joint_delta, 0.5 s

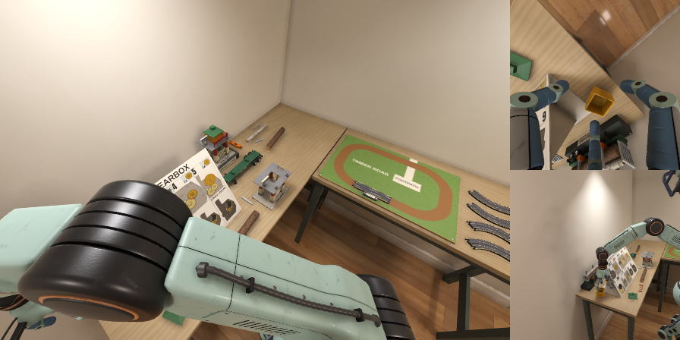R joints -59 45 71 -7 59 21, 311 535 142, 1 1 -100, 75 66 1, 86, tips 0 -51 146, 44 25 147, -44 25 147. Torso joints 289. Base. Camera 41 175 719, 59 -31 -74, -46 -89 0

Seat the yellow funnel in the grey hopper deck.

R556575417506507416501t500500500i500500500m500500500
